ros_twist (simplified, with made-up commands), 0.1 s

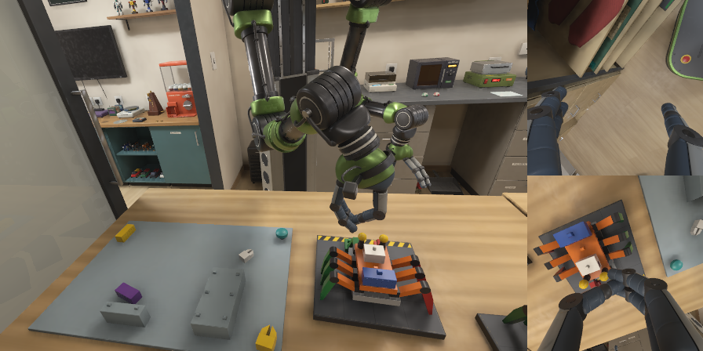R 565 -262 988, -4 -4 -100, -81 -58 5, 0, tips 0 4 137, 12 -1 142, -12 1 143. L 330 221 799, 42 0 -91, -91 0 -42, 126, tips 0 75 145, 12 -74 147, -12 -74 147. Base. Camera 842 -558 1312, -80 35 -48, 44 89 -8

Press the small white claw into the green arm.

right_twist: {linear: {x: -0.170, y: -0.209, z: 0.007}, angular: {x: -0.05, y: -0.06, z: -0.28}}
right_gripper: {position: 0.032}
right_thumb: {thumb_x: 0.000, thumb_y: -0.042, thumb_z: 0.007}
right_index: {index_x: 0.000, index_y: 0.034, index_z: 0.006}
right_middle: {middle_x: 0.000, middle_y: 0.034, middle_z: 0.006}
left_twist: {linear: {x: 0.000, y: 0.000, z: 0.000}, angular: {x: 0.00, y: 0.00, z: 0.00}}
left_gripper: {position: 0.126}
left_thumb: {thumb_x: 0.000, thumb_y: 0.000, thumb_z: 0.000}
left_index: {index_x: 0.000, index_y: 0.000, index_z: 0.000}
left_middle: {middle_x: 0.000, middle_y: 0.000, middle_z: 0.000}
cmd_vel: {linear: {x: 0.000, y: 0.000}, angular: {z: 0.00}}
